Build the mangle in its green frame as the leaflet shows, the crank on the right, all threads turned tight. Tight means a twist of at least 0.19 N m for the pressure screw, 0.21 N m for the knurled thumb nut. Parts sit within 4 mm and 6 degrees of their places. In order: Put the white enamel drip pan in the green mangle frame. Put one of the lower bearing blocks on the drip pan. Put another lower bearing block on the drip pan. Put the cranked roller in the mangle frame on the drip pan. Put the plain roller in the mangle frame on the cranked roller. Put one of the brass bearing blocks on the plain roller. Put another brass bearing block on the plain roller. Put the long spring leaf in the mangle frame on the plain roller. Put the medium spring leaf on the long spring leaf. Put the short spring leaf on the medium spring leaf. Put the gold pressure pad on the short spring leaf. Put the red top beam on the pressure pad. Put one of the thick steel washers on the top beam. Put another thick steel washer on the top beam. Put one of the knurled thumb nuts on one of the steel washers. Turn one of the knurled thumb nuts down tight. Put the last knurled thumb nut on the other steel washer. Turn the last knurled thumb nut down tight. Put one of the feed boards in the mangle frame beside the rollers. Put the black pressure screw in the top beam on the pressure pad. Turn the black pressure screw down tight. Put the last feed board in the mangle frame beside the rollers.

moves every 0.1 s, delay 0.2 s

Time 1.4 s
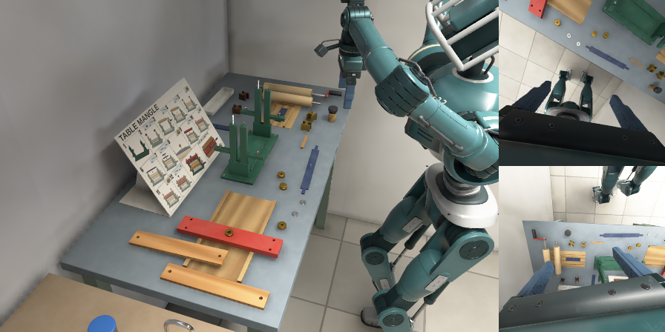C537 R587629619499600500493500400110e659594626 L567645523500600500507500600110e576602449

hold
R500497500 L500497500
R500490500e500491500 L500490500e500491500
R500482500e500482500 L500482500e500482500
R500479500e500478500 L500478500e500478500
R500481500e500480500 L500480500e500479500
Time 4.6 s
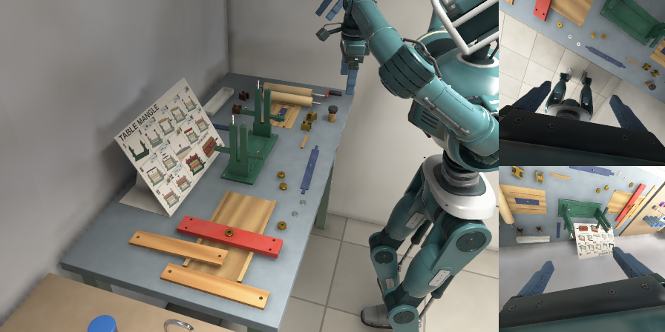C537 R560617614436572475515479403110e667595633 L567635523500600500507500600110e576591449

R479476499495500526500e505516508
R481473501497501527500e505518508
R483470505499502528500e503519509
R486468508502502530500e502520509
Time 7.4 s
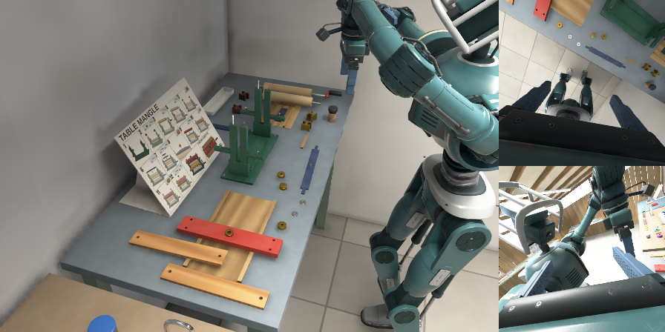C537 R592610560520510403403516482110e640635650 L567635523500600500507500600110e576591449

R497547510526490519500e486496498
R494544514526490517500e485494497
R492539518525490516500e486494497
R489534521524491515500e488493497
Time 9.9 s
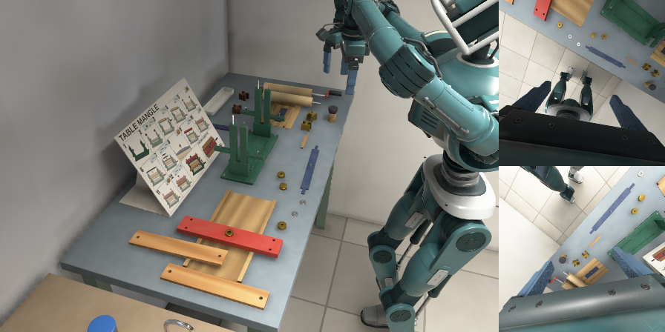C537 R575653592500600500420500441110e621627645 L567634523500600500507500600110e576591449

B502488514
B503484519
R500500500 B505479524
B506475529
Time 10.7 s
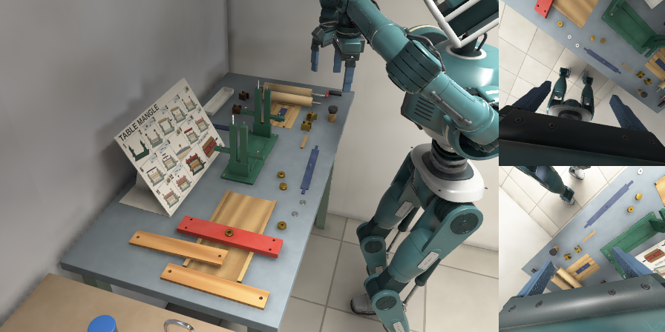C537 R563653597500600500427500431110e604627654 L563634527500600500495500600110e581591454

B509464543
B509463543
B509463543
B509464542
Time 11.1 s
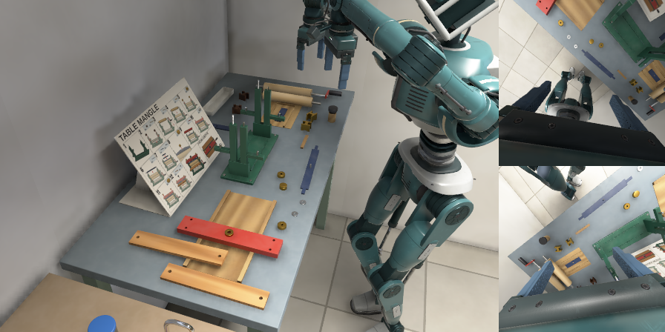C537 R550653601500600500436500423110e584627662 L559634531500600500482500598110e586591461

B509465541
B509467539
B508469537
B507471533
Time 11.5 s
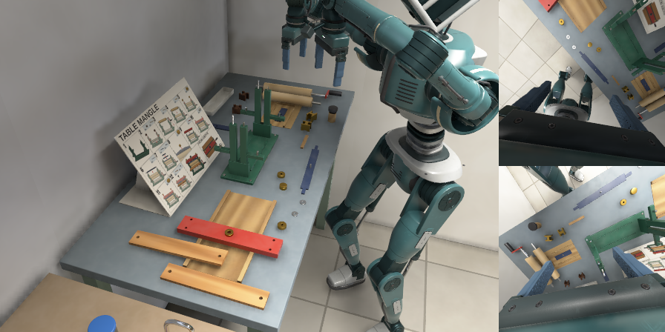C537 R537653603500600500447500415110e563627668 L555634535500600500470500595110e590591469

B506475529
B505479525
B504483520
B502487515
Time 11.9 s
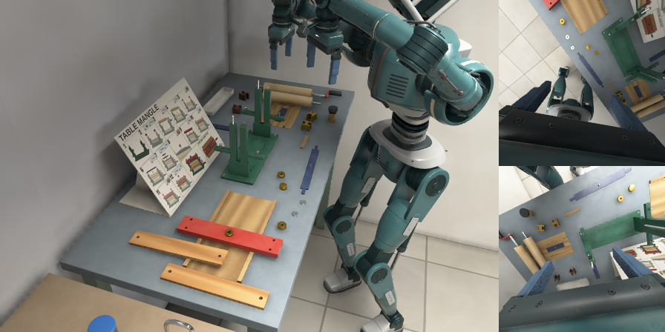C537 R526653603500600500455500411110e545627671 L550634537500600500461500592110e592591475

B501492510
B501497504
hold
hold
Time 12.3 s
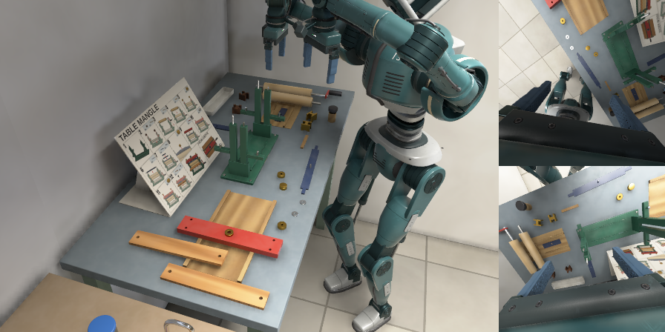C537 R522653603500600500459500409110e536627671 L549634538500600500457500590110e594591478

hold
hold
R492508509500506500476
R482517518500512500500
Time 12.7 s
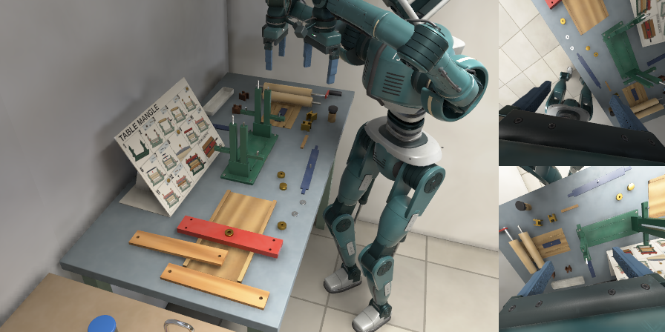C537 R522653602500600500459500409110e536627671 L549634538500600500457500590110e593591478

R473527527500518500500
R467532533500523500500
R465535535501527500500
R464536536501528500500
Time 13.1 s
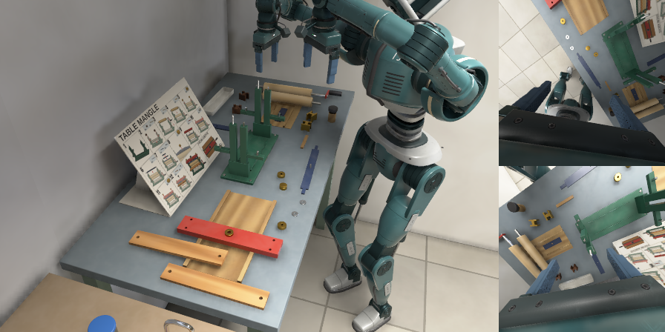C537 R513662611500600499441500419086e540631676 L549634538500600500457500590110e593591478

R464535536501525501500
R464535536501523501500
R464535536500523501500
R464535535500524501500
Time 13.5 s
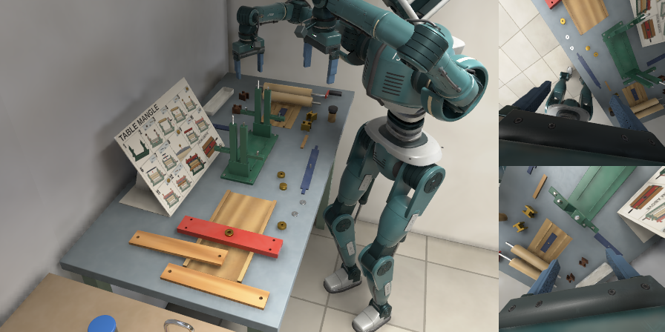C537 R497677627501600500415500448086e547635682 L549634538500600500457500590110e593591478

R464536536501524500500
R464536535501523500500
R464535534500525501500
R464535535500527501500e484504487
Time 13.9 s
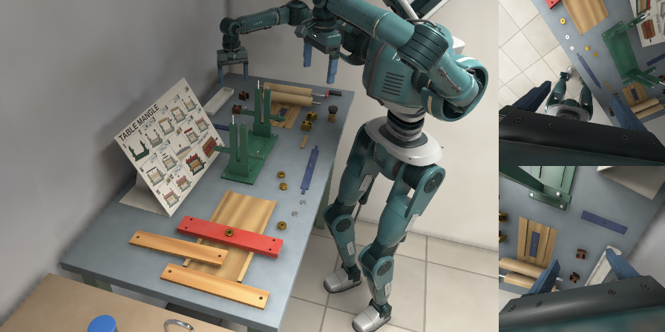C537 R482692642502600499402501481086e546638682 L549634538500600500457500590110e593591478

R464536535501527501500e478506481
R464536533501525501500e477509476
R470535527500520501500
R478533520500515501500
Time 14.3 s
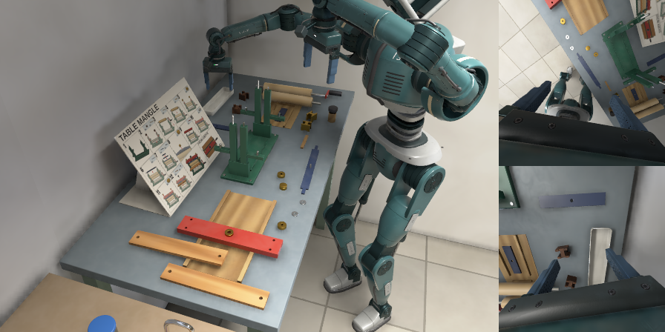C537 R466708658502600499402502520086e539640676 L549635538500600500457500590110e593591478

R488528510500509501500
R495521502
R498511499
hold
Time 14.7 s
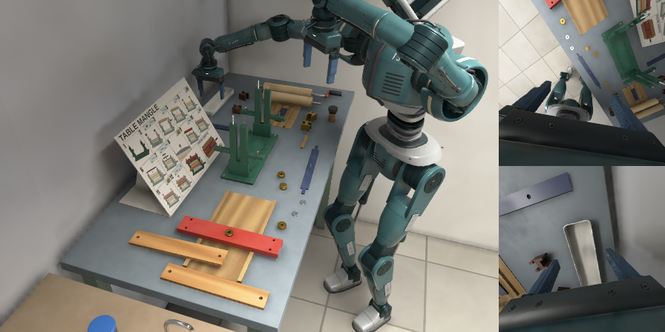C537 R458721665501600498408502538086e531646665 L549634538500600500457500590110e593591478

hold
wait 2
R503502506500500500486
R506504514
R509505521
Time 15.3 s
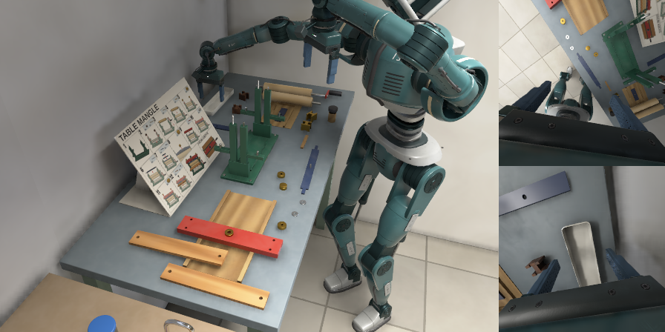C537 R458723665501600498408501538086e530648664 L549634538500600500457500590110e593591478

R510507524500500499500
R509511523
R507514517
R504514509
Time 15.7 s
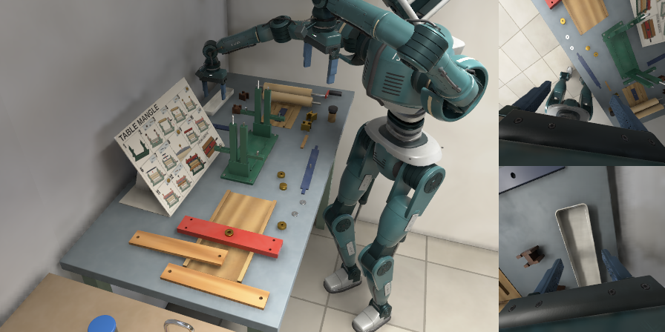C537 R462725674501600498408502538072e533648667 L549634538500600500457500590110e593591478

R502513503
R500510500
R500507500
hold
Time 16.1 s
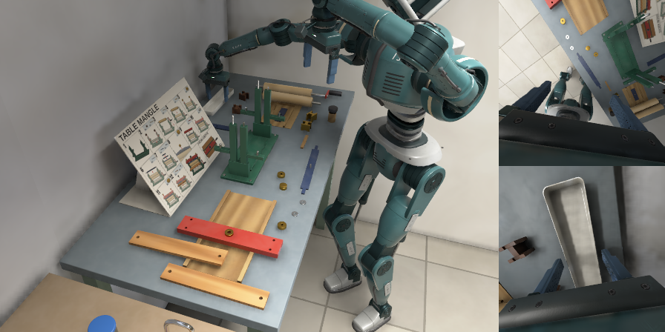C537 R464731678502600498408502538072e533652666 L549634538500600500457500590110e593591478

hold
R500500500500500500472
hold
hold
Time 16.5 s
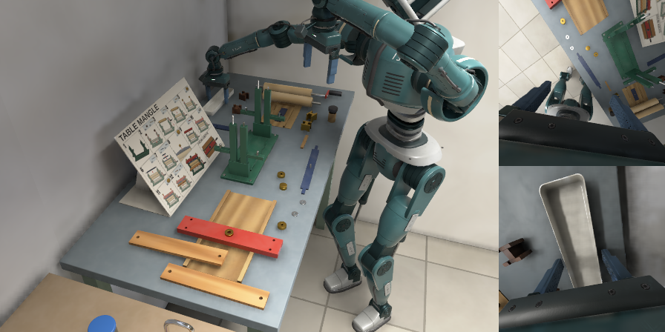C537 R464733678501600498408502538072e532653666 L549634538500600500457500590110e593591478

hold
hold
hold
hold
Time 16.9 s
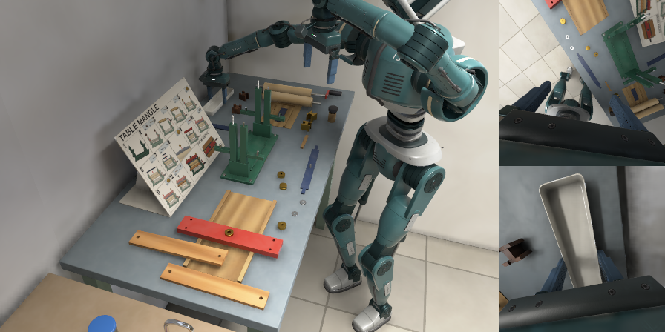C537 R464733678501600498408502538056e532653665 L549634538500600500457500590110e593591478

hold
R500494500
R500486500
R500472500
R501460500
R504451495
R507447490
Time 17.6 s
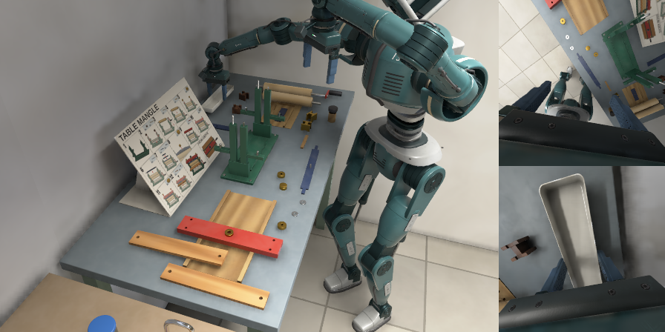C537 R463727678501600498408502538056e534649668 L549635538500600500457500590110e593591478

R509445487
R510447486
R509455488
R507467491
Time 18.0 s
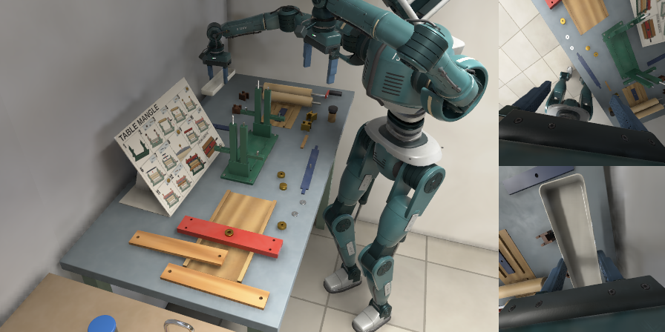C537 R466705675501600499408501538056e541640677 L549634538500600500457500590110e593591478

R503483494
R501494498
hold
R500499500501500500500
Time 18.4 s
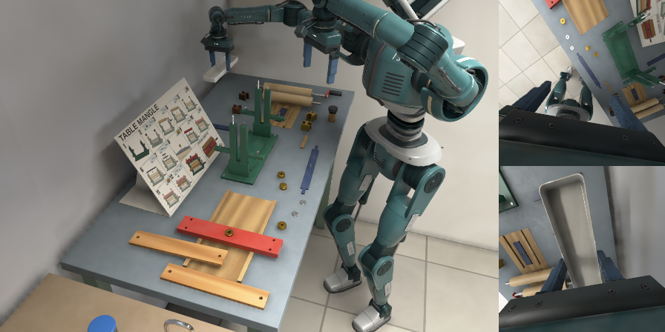C537 R470690671501600498408502538056e544638680 L549634538500600500457500590110e593591478

hold
hold
B500501499
B499504493
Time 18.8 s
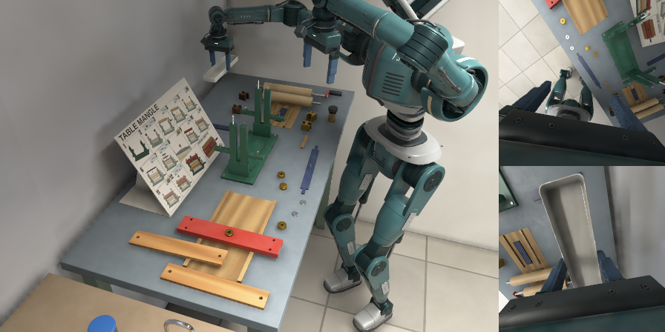C537 R470690671501600499408502538056e544638680 L549634538500600500457500590110e593591478

B497509481
R501499500 B496516466
B495523453
B493528444
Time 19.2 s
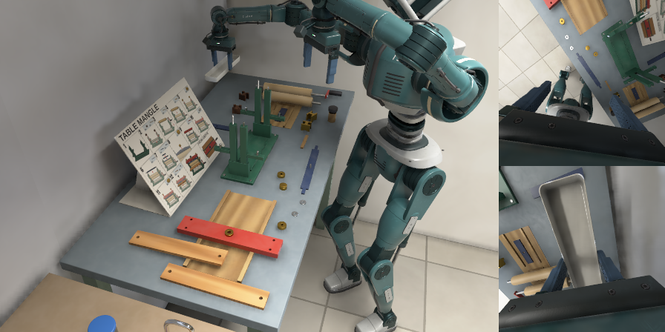C537 R473690673502600499408502540056e548638680 L549635538500600500459500591110e592591478

B492531437
B492533432
B493534430
B493534431
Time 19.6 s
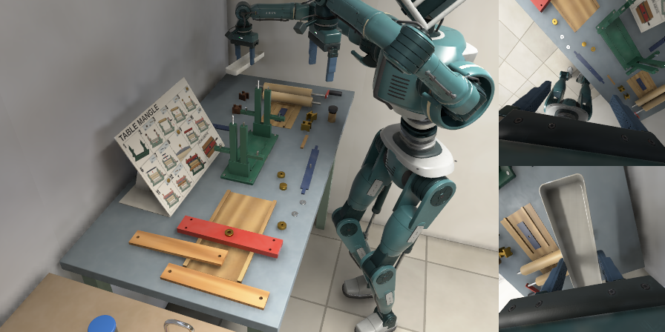C537 R499690688501600499416502555056e574638683 L552635543500600500475500597110e584591476

B493532434
B493529441
B494524452
B496518463
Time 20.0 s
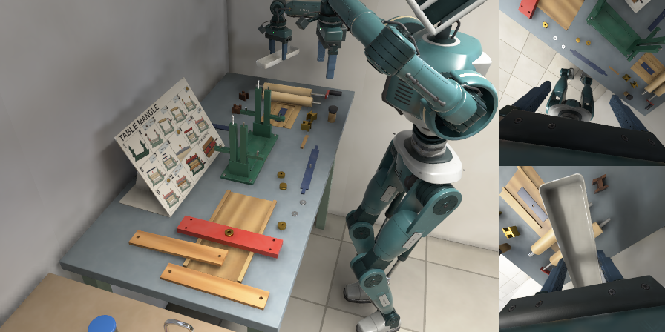C537 R535690701501600499430502571056e607638680 L556634547500600500496500600110e574591475

B498511476
B499505489
hold
hold
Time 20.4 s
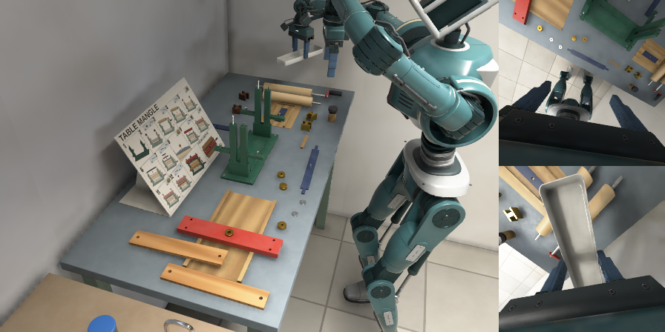C537 R556690704501600499438501579056e624638675 L559634549500600500507500600110e568591475

hold
hold
hold
R496494488500499500500
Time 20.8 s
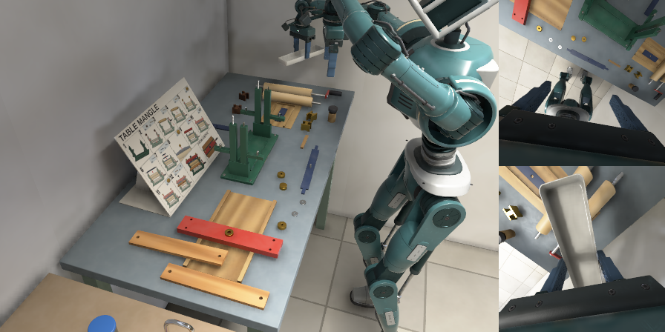C537 R556690704501600499439502579056e625638675 L559635549500600500508500600110e567591475

R492489474500497500500
R487483460500495500500
R485480452500494501500
R483478448500494501500
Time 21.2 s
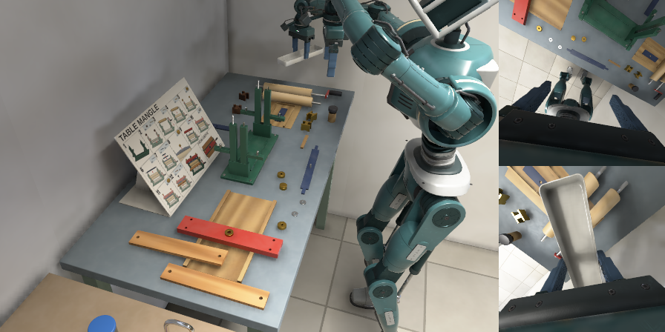C537 R554687697501600499437501577056e625637675 L559634549500600500508500600110e567591475

R483478448500494500500
R483479448500494500500
R483479448500494500500
R483478447500494500500e478491493
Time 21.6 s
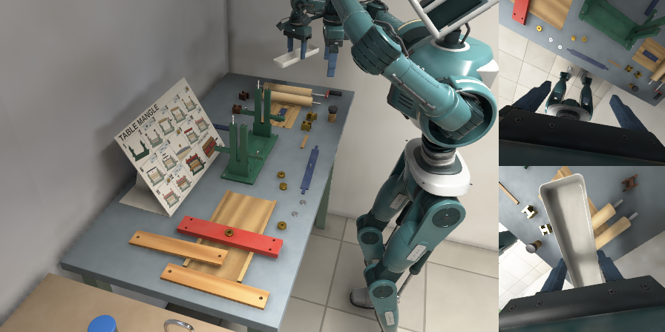C537 R547678674500600500430500571056e622636674 L559634549500600500508500600110e567591475

R483478447500494501500
R483479448499493501500
R483481448499493500500
R483481446500494500500
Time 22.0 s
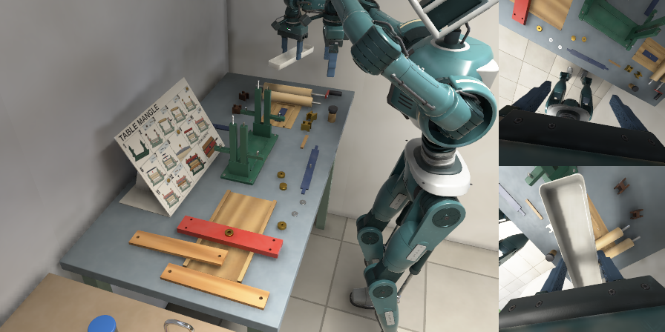C537 R539669651499600500424499565056e612633671 L559634549500600500508500600110e567591475

R483483446500494501500
R483486446500494500500
R482488446500494500500e466488474
R482488445500494501500e470481472
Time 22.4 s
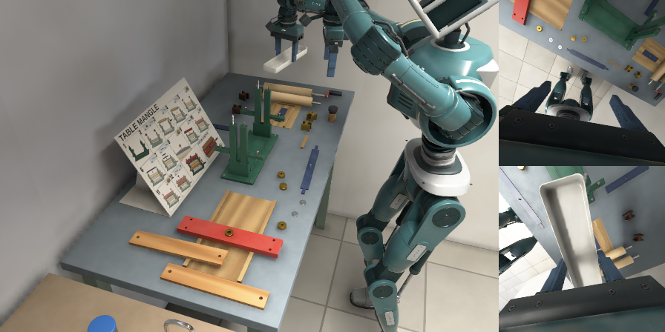C537 R532661628499600500418499557056e598629664 L559634549500600500508500600110e567591475

R483489445500494501500e471481469
R483492445500494501500e471487466
R482495444499494501500e470492462
R482499445499494500500e473495460
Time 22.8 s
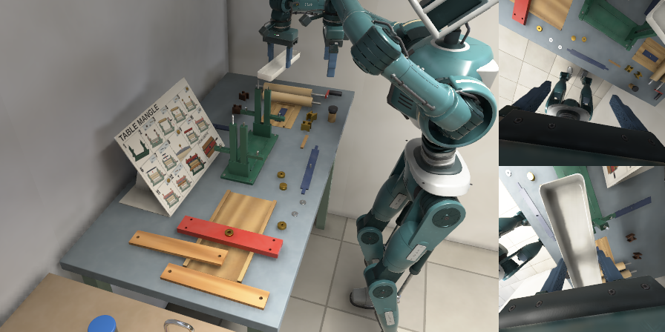C537 R525657604499600500413499549056e584623652 L559634549500600500508500600110e567591475

R482500445500494500500
R482501445500494501500
R483502444500494501500
R484504448500494501500
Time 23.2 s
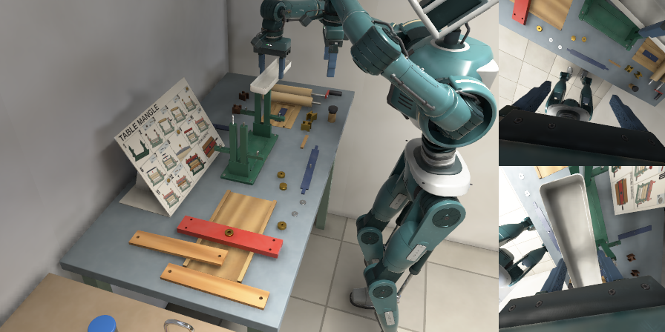C537 R517656579499600500409499541056e571620634 L559635549500600500508500600110e567591475

R485508455500495501500
R491512473500497501500
R497514491
R499509501
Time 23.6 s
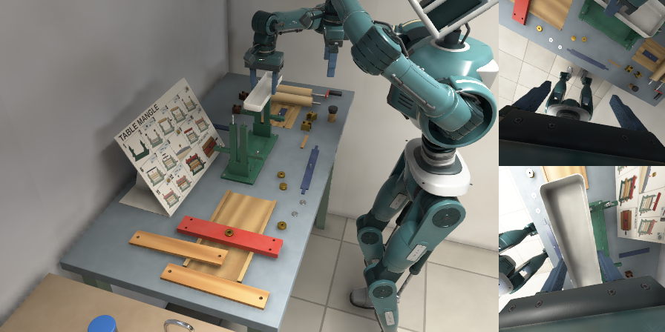C537 R510659558498600500406498534056e563620612 L559634549500600500508500600110e567591475

R499503502
hold
hold
hold
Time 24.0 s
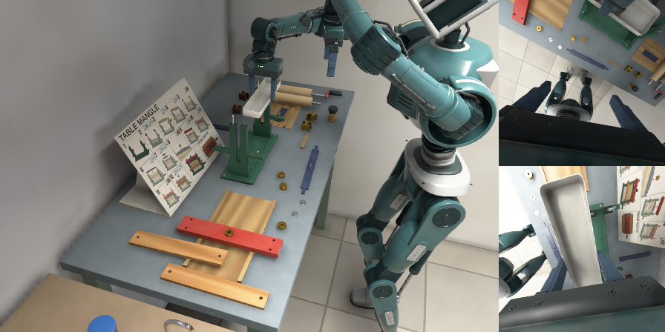C537 R510663558498600500406498533056e563622611 L559634549500600500508500600110e567591475

hold
hold
R497500508
R493502518
R489504527499500500500
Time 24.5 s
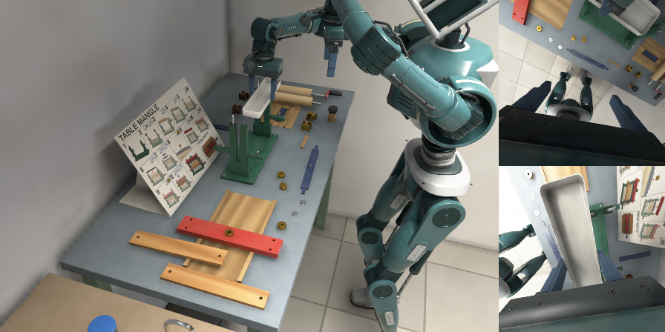C537 R509663558498600500406498533056e563622611 L559634549500600500508500600110e567591475

R486506532
R485509533
R487515530
R492526519
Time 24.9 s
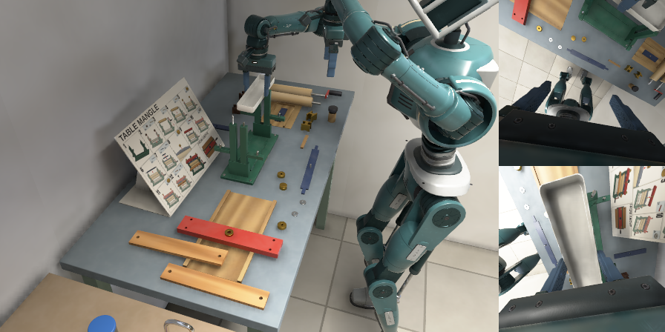C537 R504665570498600499406498533056e563623616 L559634549500600500508500600110e567591475

R497537507
R499542501
R500543500
R501543500
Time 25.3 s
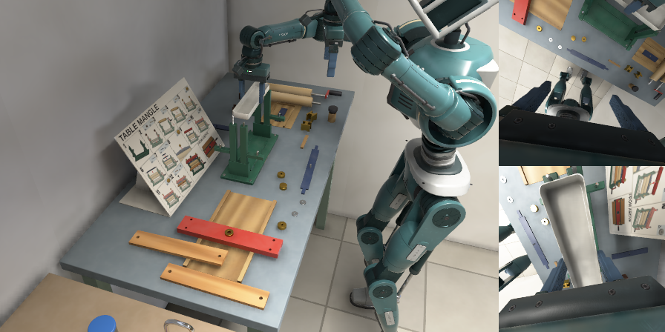C537 R501678577498600499406498533056e564629620 L559634549500600500508500600110e567591475

R500542499
R500543499
R500542500
R501542500
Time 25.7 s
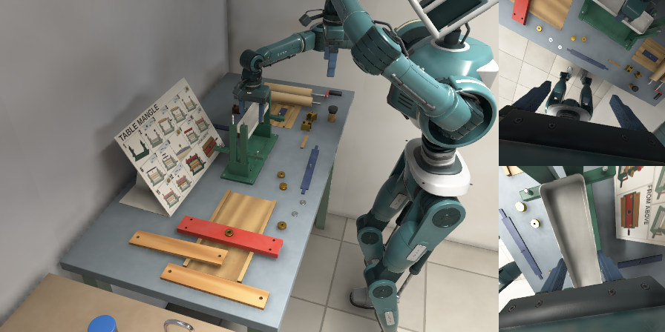C537 R500697577498600499406498533056e563639621 L559634549500600500508500600110e567591475

R500541500
R500537500
R500531500
R500519500
